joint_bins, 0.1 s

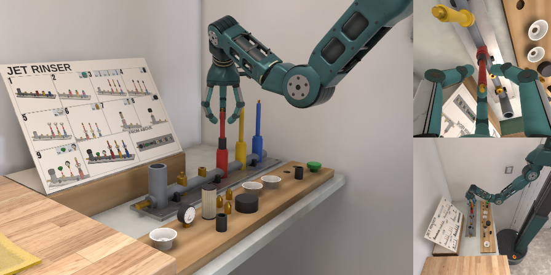R joints -18 32 91 -30 -94 -140, 570 100 164, 0 0 -100, -84 53 0, 32, tips 0 -24 152, 21 12 152, -21 12 152. Torso joints 739. Base. Camera -339 673 382, 84 -48 -25, -50 -87 0

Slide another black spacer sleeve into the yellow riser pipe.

127 132 133 128 120 122 58 128 128 128 128 128 128 128 128 128 128 128 128 128
